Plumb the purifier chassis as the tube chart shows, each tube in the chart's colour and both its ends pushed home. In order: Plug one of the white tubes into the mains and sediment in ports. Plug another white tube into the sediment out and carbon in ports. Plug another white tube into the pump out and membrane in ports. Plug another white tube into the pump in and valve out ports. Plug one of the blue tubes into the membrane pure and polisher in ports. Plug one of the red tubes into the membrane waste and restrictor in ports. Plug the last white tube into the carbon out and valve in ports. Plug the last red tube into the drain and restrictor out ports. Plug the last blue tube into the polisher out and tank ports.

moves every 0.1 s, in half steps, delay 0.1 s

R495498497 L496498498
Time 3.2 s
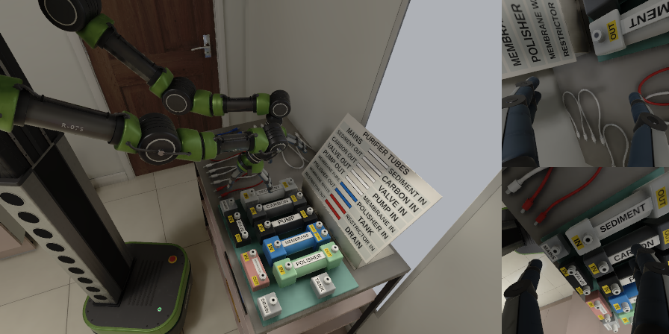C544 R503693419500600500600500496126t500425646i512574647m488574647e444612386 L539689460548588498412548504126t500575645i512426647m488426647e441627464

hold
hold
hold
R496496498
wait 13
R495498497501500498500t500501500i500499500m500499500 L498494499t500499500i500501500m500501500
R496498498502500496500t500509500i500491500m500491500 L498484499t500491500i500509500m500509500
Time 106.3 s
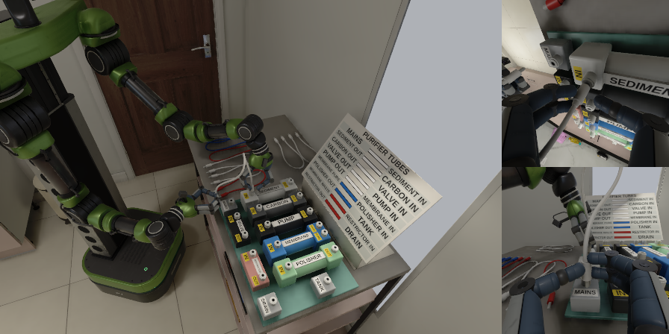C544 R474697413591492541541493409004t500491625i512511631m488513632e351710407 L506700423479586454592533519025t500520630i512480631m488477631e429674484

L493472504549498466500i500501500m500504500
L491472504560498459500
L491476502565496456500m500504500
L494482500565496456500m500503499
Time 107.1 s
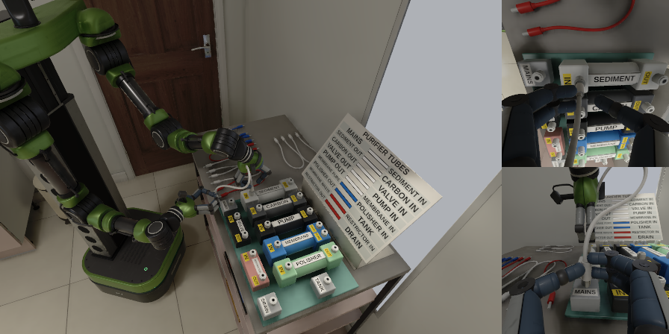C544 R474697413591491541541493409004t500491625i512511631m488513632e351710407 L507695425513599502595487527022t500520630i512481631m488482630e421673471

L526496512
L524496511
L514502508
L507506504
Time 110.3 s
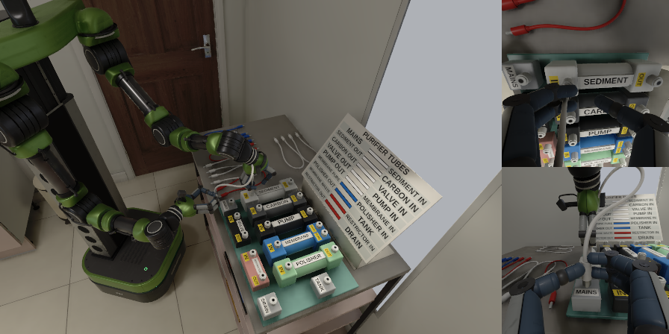C544 R473696413591491541541493409004t500491625i512511631m488513632e352710407 L511698426513599501595487527022t500521630i512481631m488482631e423671472

L497526503502500499500t500518507i500461509m500459509
L495514503500500500500t500522515i500448513m500447513
L488504499t500522514i500451511m500449511
L474512495
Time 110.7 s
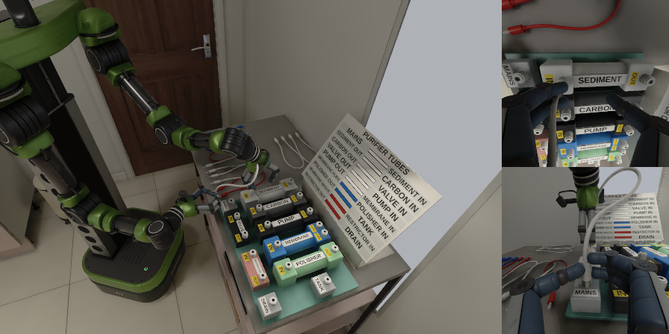C544 R475697413591492542541493409004t500491625i512511631m488513632e352710407 L514695427512599500595488528063t500545643i512463644m488466643e425669472

L462516489i500459497m500455498
L453514489i500460495m500455495
L448510487t500501500i500459494m500453494
L446504491i500457492m500450492
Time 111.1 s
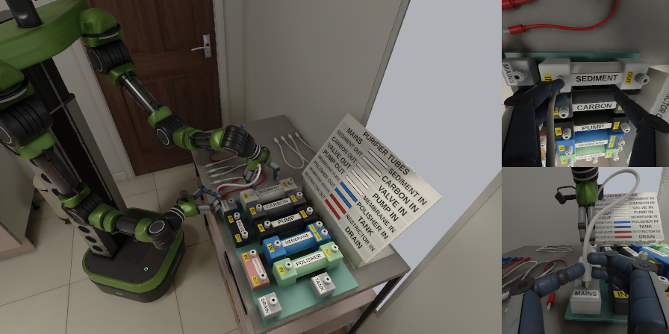C544 R475697413591492541541493409004t500491625i512511631m488513632e351710407 L513695427514599500595487529071t500552646i512461648m488467647e424671472

L447498495i500455491m500447491
R494496500 L460488509i500486496m500459490
R503498503 L486474519i500518503m500512502
R516502509 L497476526i500526505m500528506
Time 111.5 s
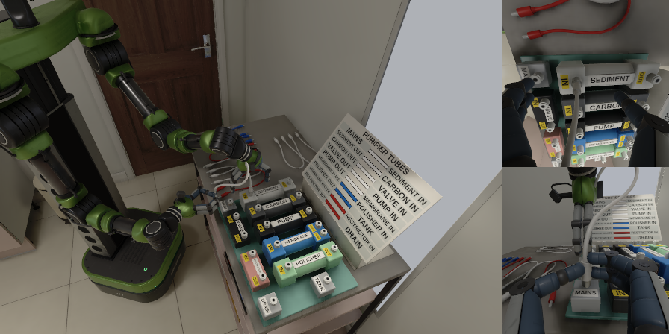C544 R473696413591491541541493409004t500491625i512511631m488513632e351710407 L505693426513599501595487527109t500552646i512429643m488422641e420674472

R522502510 L500474529i500520503m500526506
R521500512502500501500 L499466527m500514502
R521498514 L496456522m500506501
R523498515 L496450515
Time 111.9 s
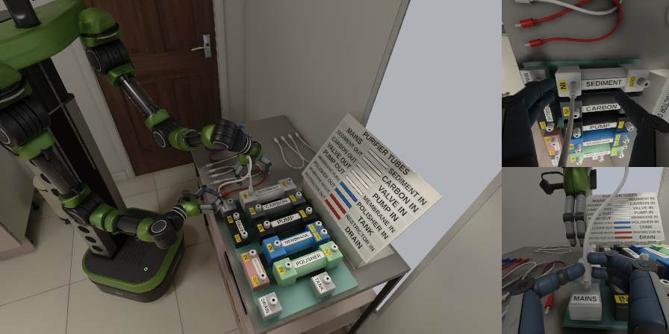C544 R477696414591491541541494409004t500491625i512511631m488513632e354709407 L506689431513599501595488527087t500552646i512448646m488447646e421674473

R527498516502502499500 L497448510
R529498517 L498432506m500501500
R529500517504500501500 L501410504
R525500514502500501500 L499380504499500498500
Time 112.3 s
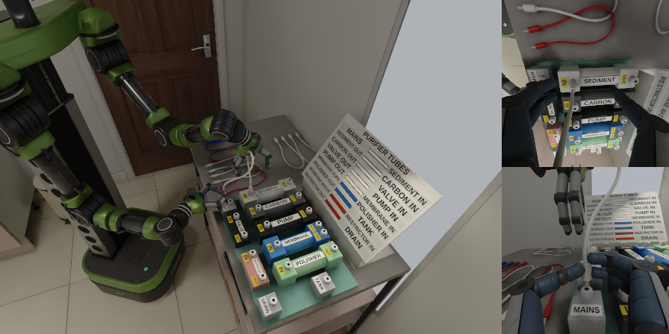C544 R482696417591491541540495409004t500491625i512511631m488513632e357709406 L506679432513599501595487527086t500552646i512449646m488449647e424670472

R521500512502500501500 L497360503495502494500
R518502511 L495350503492502485500
R516504511502500501500 L495350503486502477500
R512506510 L495364503483502472500
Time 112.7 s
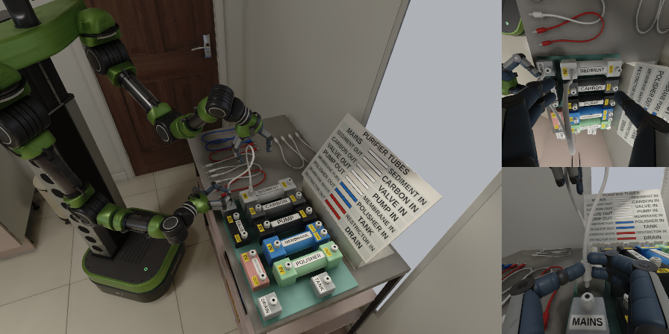C544 R485697418591490541541496409004t500491625i512511631m488513632e359708406 L506657432519598497595483527086t500552646i512449646m488449647e428662469

R509506507 L494378505480502469500
R505508506 L494398505482502470500
R501510502 L494414505483502472500
R499510502 L494436505488502478500
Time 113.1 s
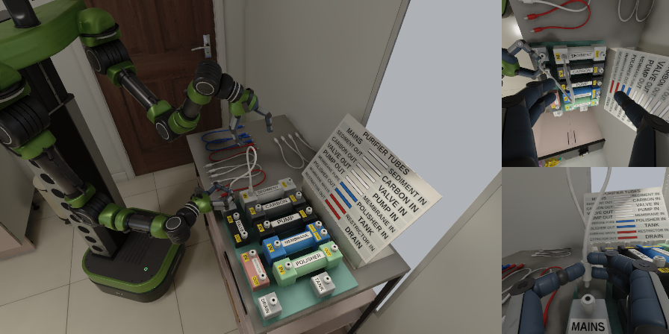C544 R487698419591490541540497409004t500491625i512511631m488513632e360708406 L506639432534593487591471528086t500552646i512449646m488449647e428660467

R498508501 L496454505490502483500
L497472503
R498502501
L498492501
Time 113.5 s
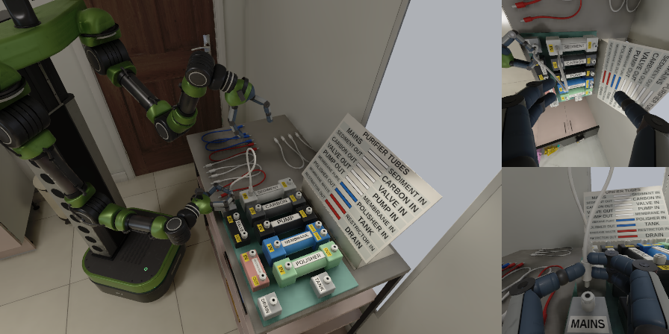C544 R487699419591490541540497409004t500491625i512511631m488513632e360708406 L506634432541590484589465529086t500552646i512449646m488449647e428660467

L498496501499500498500
hold
hold
hold
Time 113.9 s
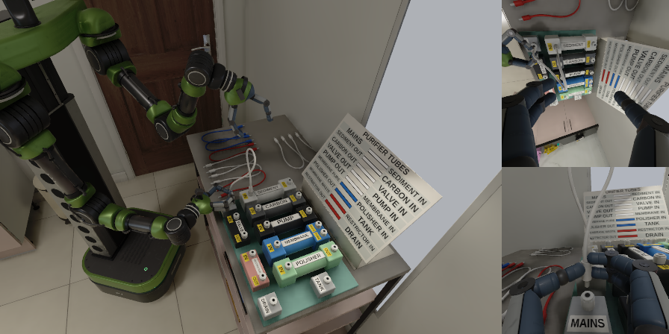C544 R486699419591490541540497409004t500491625i512511631m488513632e360708406 L506633432541589483589464529086t500552646i512449646m488449647e428660467

R497502503499500498500
R495508503497500495500
R493512502495500494500
R493508502495500494500
R496504501
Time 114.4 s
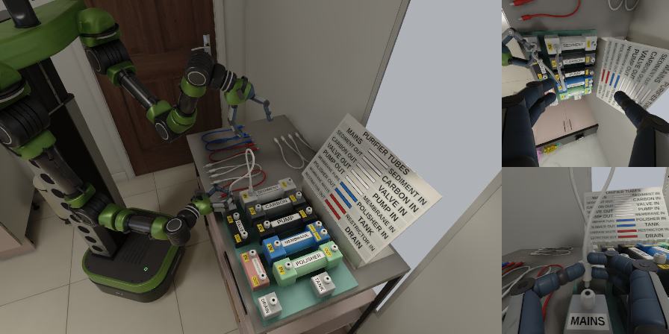C544 R486700419591489541540495409004t500491625i512511631m488513632e360708406 L506633432541589483589464529086t500552646i512449646m488449647e428660467

R498506501
R498508501
hold
R498504501
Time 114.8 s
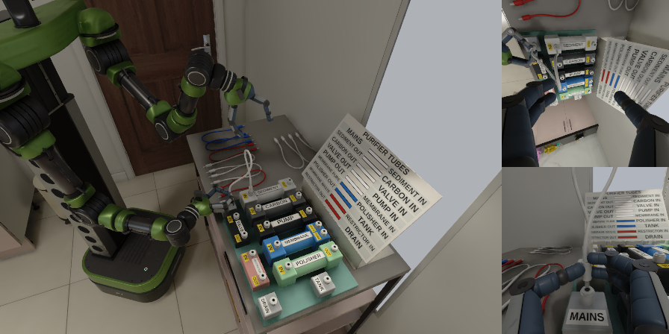C544 R486702419591488541540493409004t500491625i512511631m488513632e360708406 L506633432541589483589464529086t500552646i512449646m488449647e428660467

R499504502
R499504502
R499504502
R498504501
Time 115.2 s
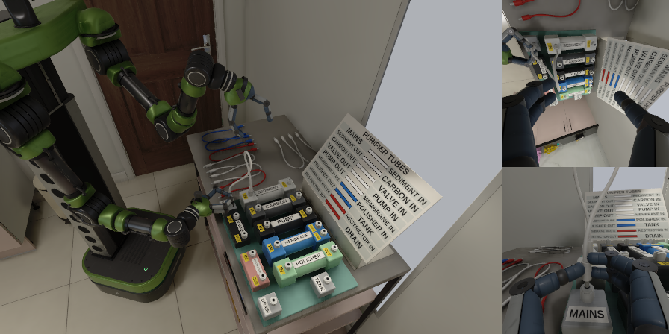C544 R486703419591488541540493409004t500491625i512511631m488513632e360708406 L506633432541589483589464529086t500552646i512449646m488449647e428660467

hold
hold
hold
R499510502
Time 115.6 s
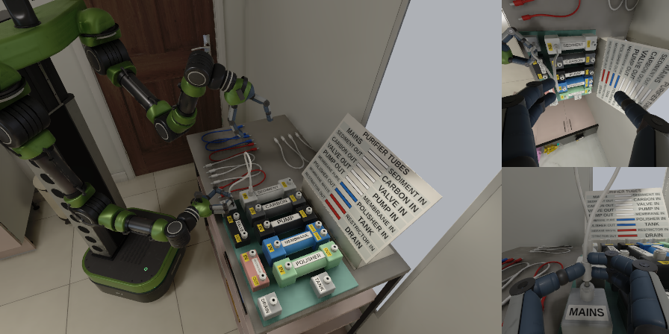C544 R486703419591488541540493409004t500491625i512511631m488513632e360708406 L506633432541589483589464529086t500552646i512449646m488449647e428660467

R499518502
R499522502t500514491i500484490m500483489
R498524501t500516489i500482488m500481487
R498524501t500518487i500481487m500479486
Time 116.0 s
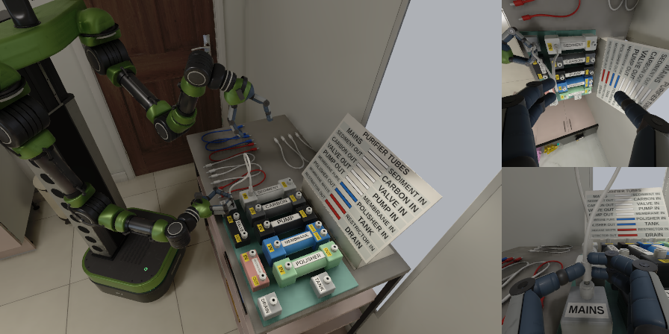C544 R486705419590488541540493409004t500491625i512511631m488513632e360708406 L506633432542589483589464529086t500552646i512449646m488449647e428660467

R498530501t500519486i500480486m500478485
R498534501
R498538501
R498532501
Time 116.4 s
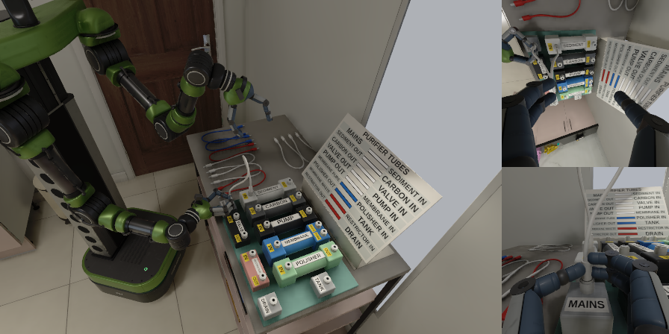C544 R486706419590487541540493409003t500492625i512511631m488513632e360708406 L505633432542589483589464529086t500552646i512449646m488449647e428660467

hold
hold
hold
hold
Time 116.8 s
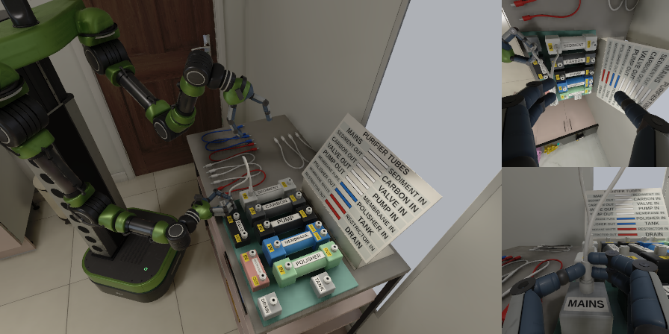C544 R486706419590487541540492409003t500492625i512511631m488512632e361708406 L505633432542589483589464529086t500552646i512449646m488449647e428660467

R498522501t500518487i500480486m500479485
R497514503499500502500t500509493i500488491m500487490
R497506503500500500500t500495501i500502497m500500496
R497500503501500498500t500487504i500509499m500508498
R497498503t500486506i500510500m500509499
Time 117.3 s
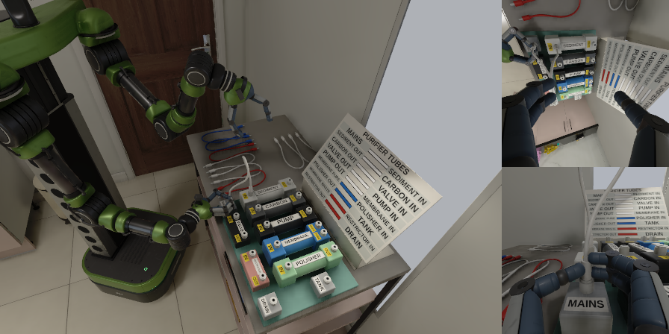C544 R486707419590488541540492409008t500489625i512513630m488514631e360708406 L506633432541589483589464529086t500552646i512449646m488449647e428660467

R495490503t500489504i500508500m500508500
R479490494t500496501i500504500m500503500
R458494486i500501500
R441490475t500501500i500499500
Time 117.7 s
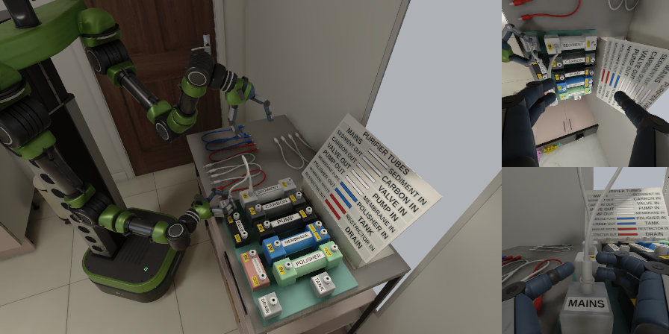C544 R485706419590487541540492409028t500477630i512522630m488522630e359708406 L506633432541589483589464529086t500552646i512449646m488449647e428660467

R430486469
R435480473
R448482479
R466486488
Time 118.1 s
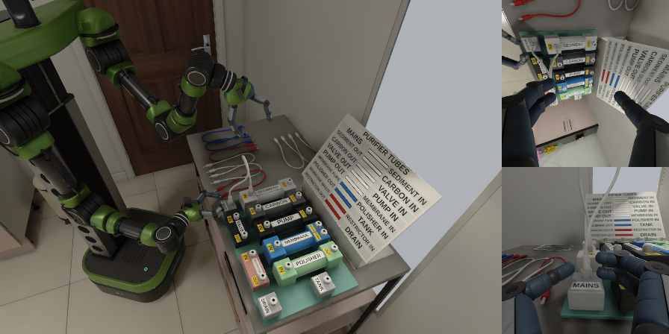C544 R475704414590487541540492409027t500478630i512521630m488522630e350710408 L506633432541589483589464529086t500552646i512449646m488449647e428660467

hold
hold
hold
hold
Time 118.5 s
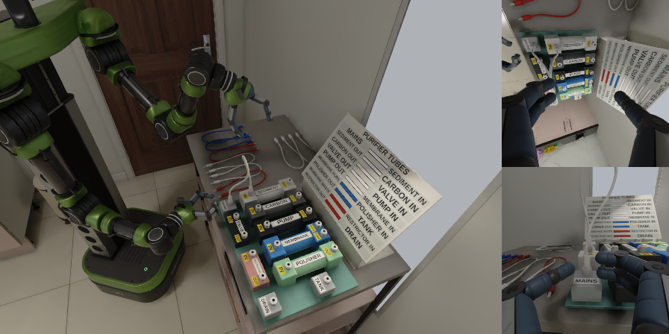C544 R472703412590487541540492409027t500478630i512521630m488522630e349710408 L506633432541589483589464529086t500552646i512449646m488449647e428660467

R498480501 L497492503t500496500i500505500m500504500
R498458501499500498500 L497484503t500488494i500512494m500512494
R499428504494498492500 L497472503t500488492i500512492m500512492
R498406508484496483500 L499464504t500487486i500514486m500514486
R496400513470490468500 L499454504t500488489i500512489m500512489
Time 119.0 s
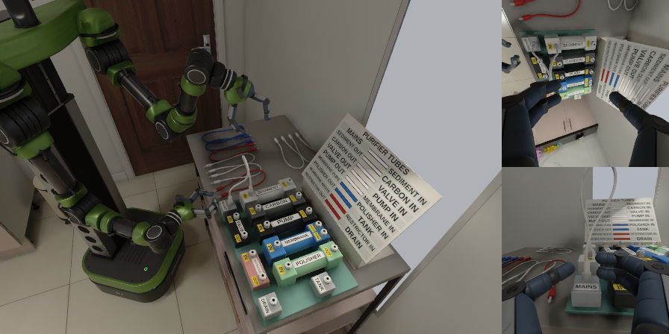C544 R472696412590485541540490409027t500478630i512521630m488522630e350710408 L506631432541589483589464529062t500540639i512461640m488461640e429658467

R494402519457484454500 L498452506498500501500t500489492i500511493m500511493
R497408524448480443500 L495476517489500503500t500490497i500510498m500510498
R499410527443480438500 L494512529482500505500i500506499m500506499
R504410530442478435500 L493546540477500506500t500495500i500505500m500505500
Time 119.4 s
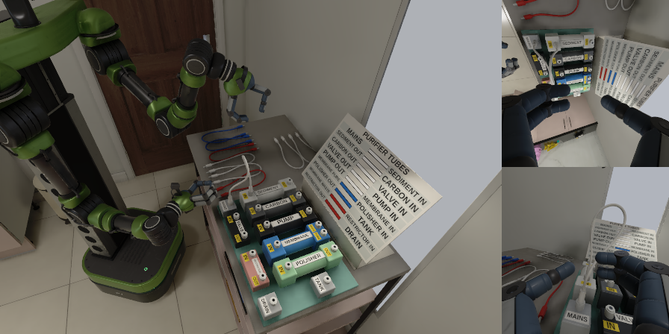C544 R471681415581475553541461418027t500478630i512521630m488522630e357709404 L506625433541589481589466530034t500526630i512475631m488475631e431655467

R505408533442478435500 L492566543477500508500t500497499i500503499m500503499
R507410533442476435500 L490574543478500510500t500490495i500508497m500508497
R507412533442476433500 L488578540480498511500t500496498i500503499m500503499
R509414534442476433500 L488578540482498512500t500501502i500499501m500499501
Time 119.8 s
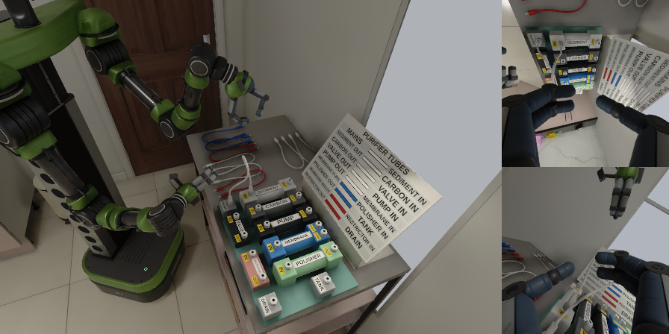C544 R472667420564469570529425440027t500478630i512521630m488522630e369705400 L505635439537588470590474534020t500519627i512482629m488481629e430665475

R513416535444476434500 L486580540482496512500t500504503
R514418537442476435500 L486580540483496514500
R516420538442476435500 L485580539483496514500
R519424541442474435500 L483578539485496516500
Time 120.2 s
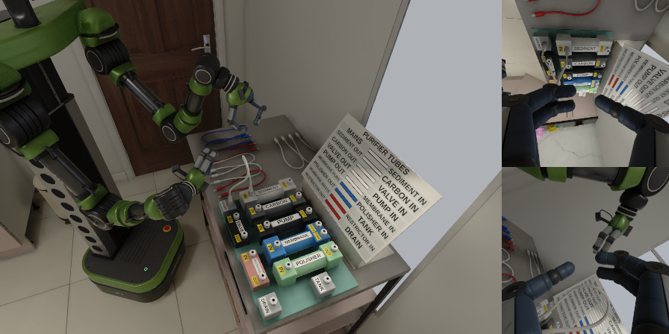C544 R473654426543474587504405470027t500478630i512521630m488522630e384698397 L503648444532587462591483538025t500521630i512479631m488479631e427675483

R523428542441474437500 L481578538485496515500
R527436543439474437500 L479578538487496517500
R531442544439472437500 L476578539487496517500
R537452546439470439500 L474576538487494517500
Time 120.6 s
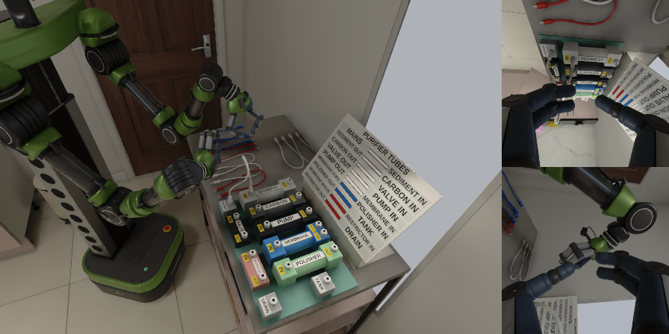C544 R477644433524493597473404500027t500478630i512521630m488522630e399687396 L500660450525586456591494540025t500522630i512479631m488479631e423683491

R543464546436468442500 L474576538487494517500
R552480542432468447500 L472576538487494517500
R560496536428466452500 L470574539489494518500
R567512528427464458500 L468572539489494518500
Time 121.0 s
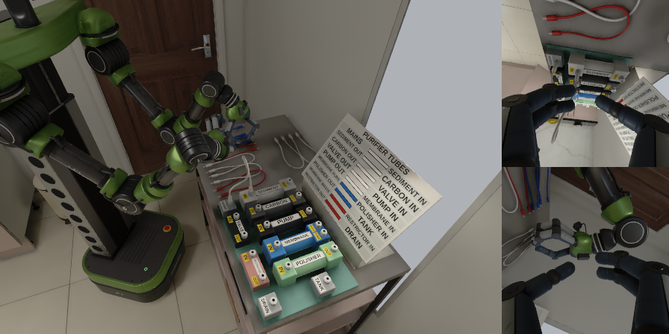C544 R484640439509522597443421523027t500478630i512521630m488522630e412674400 L496672455519585451590505543025t500522630i512479631m488479631e417691498

R569522522425464464500 L466570540489492518500
R572534517423464470500 L466568538489492516500
R573540515421466471500 L465564536489492516500
R572546510420466473500 L468558532490494514500
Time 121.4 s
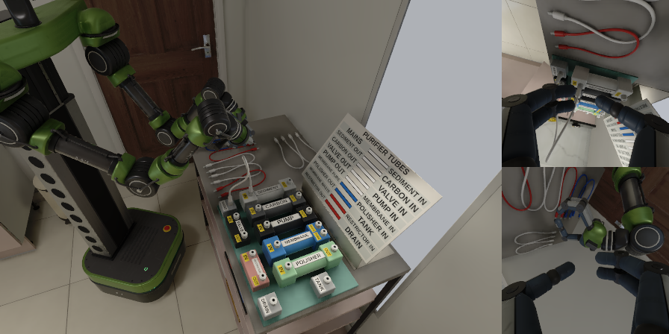C544 R495644442498558582424447536027t500478630i512521630m488522630e421661408 L491683461514583446587516546025t500522630i512479631m488479631e410697504

R573552508420466475500 L468554530492494514500
R571556506419466477500 L471548529492494512500
R569560505421466479500 L474544526495494511500
R563558504424468480500 L477538522495494509500
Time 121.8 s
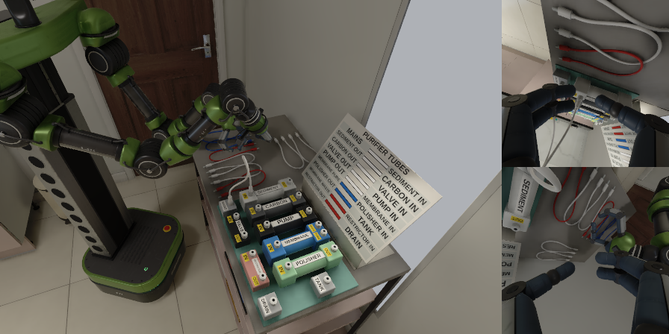C544 R507653443495587550411474537027t500478630i512521630m488522630e425652419 L487692466509581443584524548025t500522630i512479631m488479631e404701508

R558554502430470482500 L478532519495496509500
R548546501440476485500 L481526515496496507500
R537536500449480488500 L484522512496498507500
R527528500463484491500 L487518509496498505500
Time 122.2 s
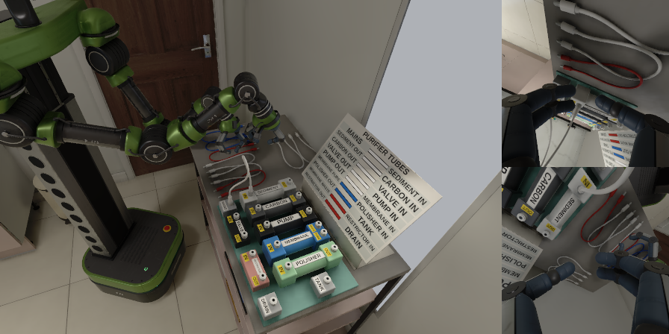C544 R516661443498599515404494528027t500478630i512521630m488522630e426647428 L484697469507580441582530550025t500522630i512479631m488479631e400703510

R517518499473488492500 L490514507
R509510498485492496500
hold
hold
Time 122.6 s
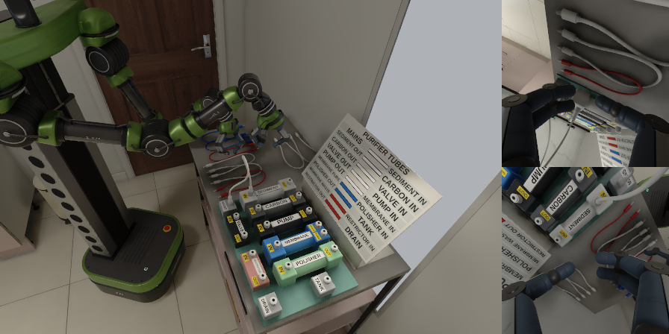C544 R520665443501600500403500523027t500478630i512521630m488522630e426647431 L482700470506580440581532550025t500522630i512479631m488479631e399703511

hold
R498498499
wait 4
R497498497 L497498497
R495498496 L497498495
hold
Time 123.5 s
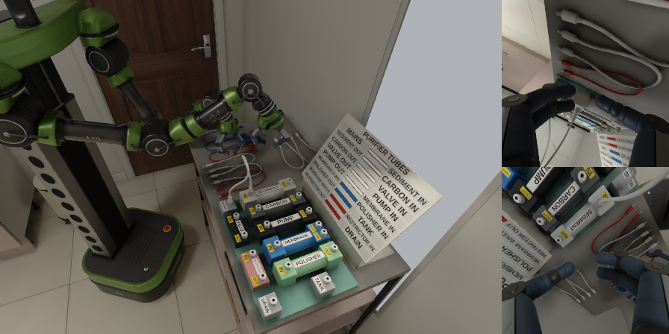C544 R520665443501600500402501522027t500478630i512521630m488522630e426647431 L482700470506580440581532550025t500522630i512479631m488479631e399703511

hold
R497500497
hold
hold
B501499503
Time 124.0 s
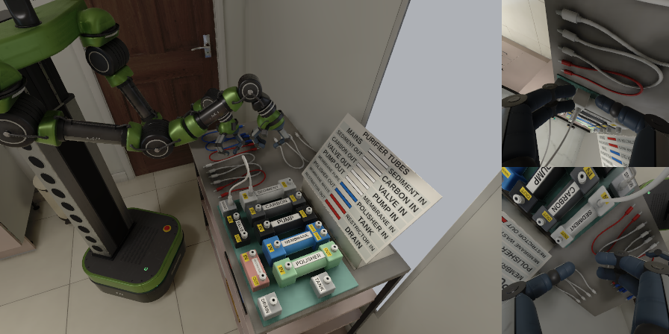C544 R520665442501600500402501522027t500478630i512521630m488522630e426647431 L482700470506580440581532550025t500522630i512479631m488479631e399703511

B504496512
B508492525
B512487539
B516483551
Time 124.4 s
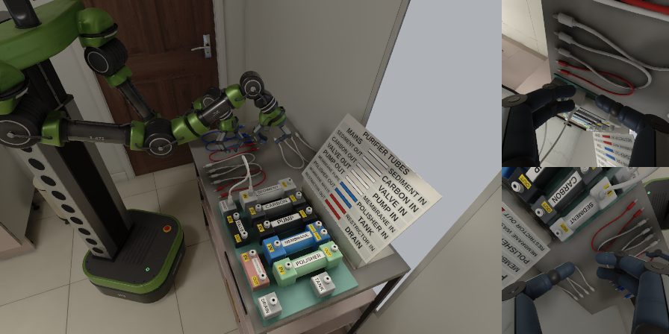C544 R523665451501600500401501516027t500478630i512521630m488522630e430647433 L484699477510579440577532555025t500522630i512479631m488479631e398703512

R499498497 B520480561
B523478568
B524477573
B525476576
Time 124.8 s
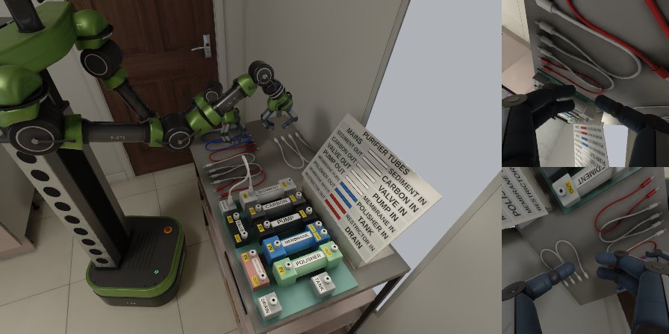C544 R530665474501600500400501499027t500478630i512521630m488522630e440647440 L487699492520580443567532567025t500522630i512479631m488479631e397703513

B525476577
B524477575
B523478570
B521480563
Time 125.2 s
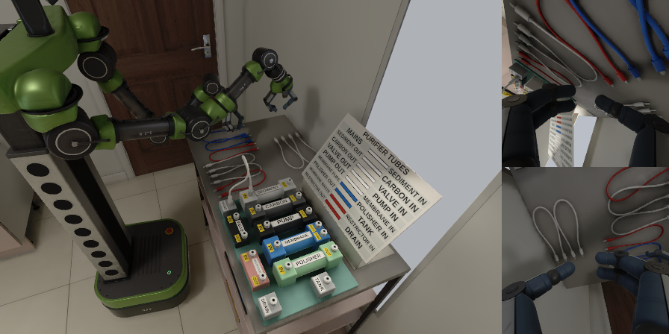C544 R533665510501600500403501475027t500478630i512521630m488522630e455647456 L487700517533580449548532582025t500522630i512479631m488479631e394703515

B517483554
B513487543
B509491530
B505495516
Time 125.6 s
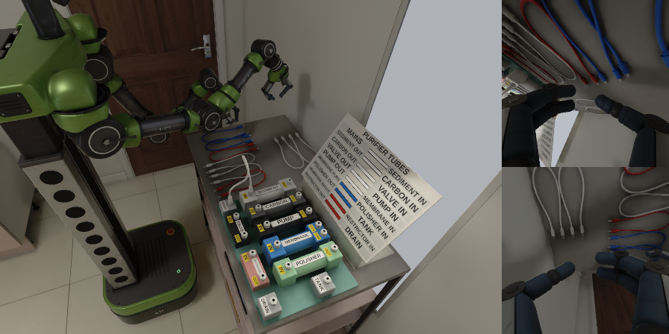C544 R531665529501600500408501462027t500478630i512521630m488522630e460647465 L484700530540580454537532587025t500522630i512479631m488479631e392703516

hold
hold
hold
hold
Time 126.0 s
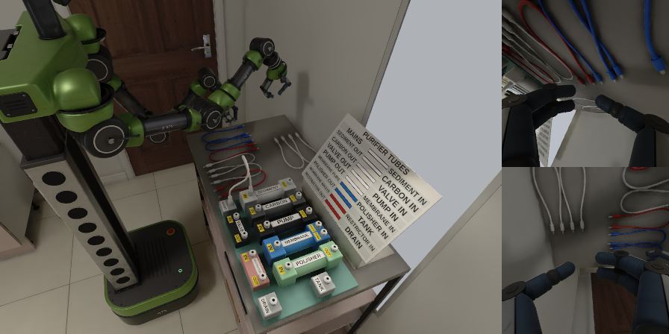C544 R530665530501600500408501461027t500478630i512521630m488522630e460647466 L483699531540579454537532587025t500522630i512479631m488479631e392703516

hold
R499516498
R499534498
R497566500
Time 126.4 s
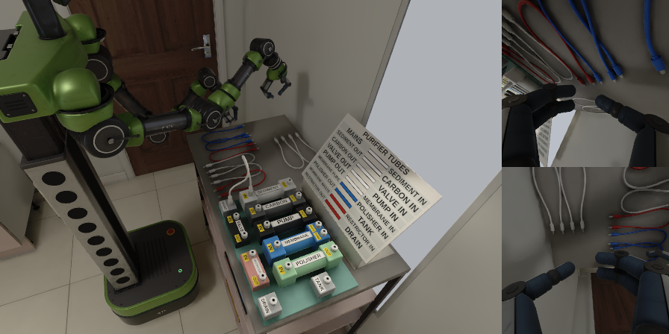C544 R530667530501600500408501461027t500478630i512521630m488522630e460648466 L484700531540580454536532587025t500522630i512479631m488479631e392703516

R498594501
R497624502
R497640502
R496642501502498499500
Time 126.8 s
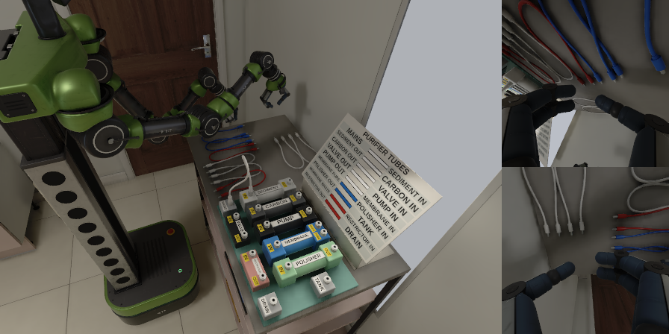C544 R530684531501600500408501461027t500478630i512521630m488522630e458656464 L483700531540580454536532588025t500522630i512479631m488479631e392703516

R496630498
R495612497
R496592495
R498568497
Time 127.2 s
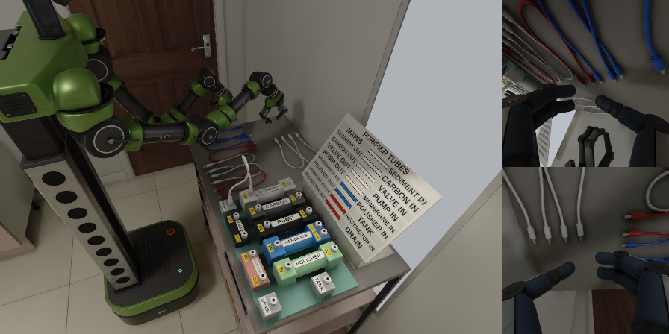C544 R530703531501600501408501460027t500478630i512521630m488522630e455663461 L484699531540580454536532588025t500522630i512479631m488479631e392703516

R499548498
R499528498
hold
hold
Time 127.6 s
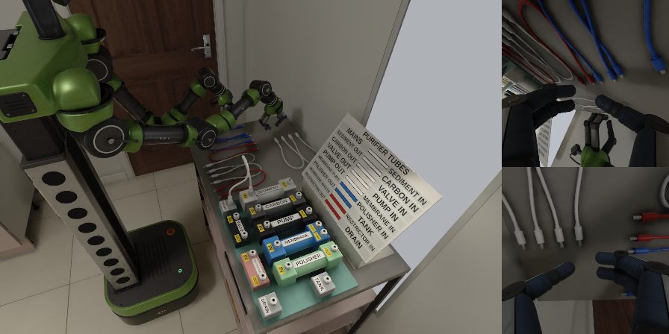C544 R530709531501600501408501460027t500478630i512521630m488522630e455665460 L484700531540580454536532588025t500522630i512479631m488479631e392703516

R498500497
hold
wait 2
R505508491t500502500i500498500m500497500
R512522483t500505498i500497499m500497499
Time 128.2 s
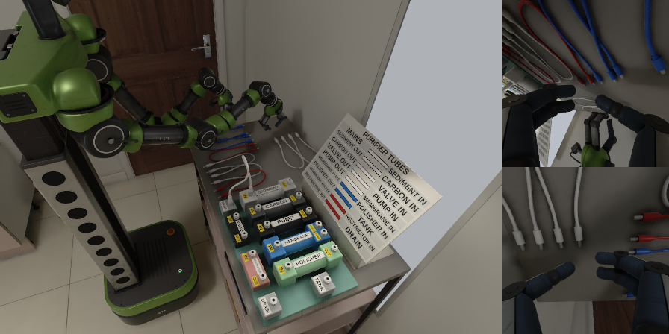C544 R530710531501600501408501460027t500478630i512521630m488522630e455665460 L484700531540580454536532588025t500522630i512479631m488479631e392703516

R522542470499500498500t500502500i500498500m500498500
R527556463t500505498i500496499m500497499
R529562462t500499501i500500501m500500501
R522562467
